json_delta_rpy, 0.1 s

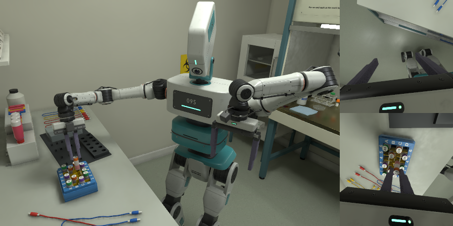R 535 -369 146, 13 28 -95, -91 42 0, 20. L 342 278 280, 0 0 -100, 0 -100 0, 128. Base. Camera 1074 496 781, -76 -50 -41, -56 83 2

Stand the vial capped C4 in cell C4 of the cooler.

{"right": {"position": {"x": 0.4, "y": -0.1, "z": -10.6}, "grip": 0.00}}
